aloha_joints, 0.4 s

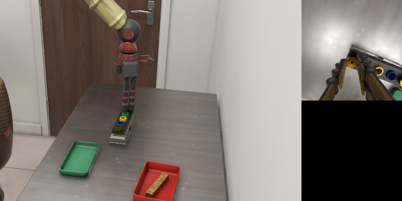R joints -5 23 31 80 0 46 164, 653 56 90, 0 0 -100, 36 -93 0, 24. Torso joints 243. Camera 821 -1221 747, -6 89 -45, 99 9 5
[-0.090, 0.401, 0.540, 1.398, -0.004, 0.797, 2.863, 0.18, 0.243]

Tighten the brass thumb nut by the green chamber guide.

[-0.091, 0.402, 0.539, 1.396, -0.005, 0.799, 2.867, 0.30, 0.243]
